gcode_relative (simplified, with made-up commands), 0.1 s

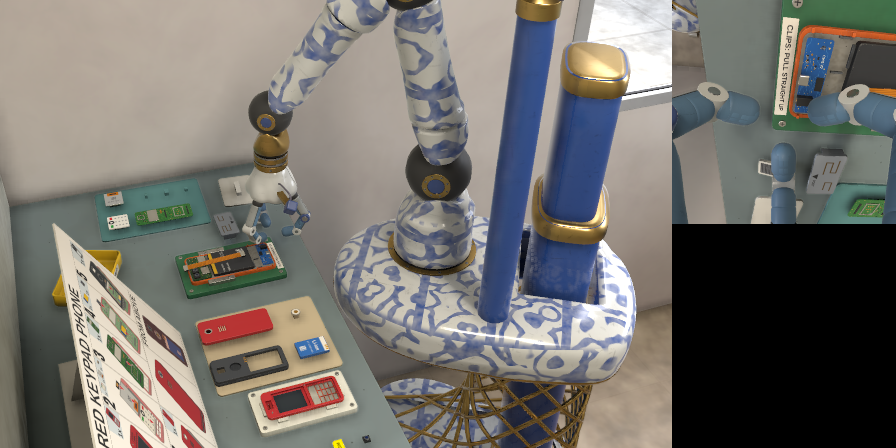R 354 28 46, 3 2 -100, 99 13 3, 36, tips 0 -26 133, 22 13 133, -22 12 133. Base. Camera -25 1241 1000, 17 -79 -59, -98 -21 0

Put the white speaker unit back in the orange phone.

G91 G1 X10.1 Y-19.5 Z-0.1 A0.4 B-0.9 C3.8 S35.9
